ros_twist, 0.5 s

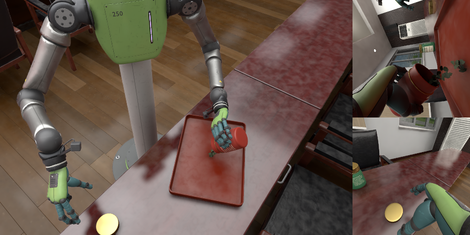R 598 -297 905, 21 40 -89, 89 -46 1, 96, tips 15 -10 124, 24 103 125, 6 104 125, -10 41 66, -22 39 59. L 512 260 884, 90 27 -33, -39 83 -40, 70, tips 17 -4 124, 21 -88 125, 4 -89 125, -13 -89 121, -28 -86 109. Camera 998 -115 1696, -62 20 -76, 30 95 0

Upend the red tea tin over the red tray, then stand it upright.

right_twist: {linear: {x: -0.041, y: -0.047, z: 0.058}, angular: {x: 0.00, y: 0.00, z: 0.00}}
right_gripper: {position: 0.096}
right_thumb: {thumb_x: 0.000, thumb_y: 0.000, thumb_z: 0.000}
right_index: {index_x: 0.000, index_y: 0.000, index_z: 0.000}
right_middle: {middle_x: 0.000, middle_y: 0.000, middle_z: 0.000}
right_ring: {ring_x: 0.000, ring_y: 0.000, ring_z: 0.000}
right_little: {little_x: 0.000, little_y: 0.000, little_z: 0.000}
left_twist: {linear: {x: -0.007, y: -0.015, z: 0.035}, angular: {x: 0.64, y: -0.23, z: -0.08}}
left_gripper: {position: 0.055}
left_thumb: {thumb_x: 0.000, thumb_y: 0.000, thumb_z: 0.000}
left_index: {index_x: 0.000, index_y: 0.000, index_z: 0.000}
left_middle: {middle_x: 0.000, middle_y: 0.000, middle_z: 0.000}
left_ring: {ring_x: 0.000, ring_y: 0.000, ring_z: 0.000}
left_little: {little_x: 0.000, little_y: 0.000, little_z: 0.000}
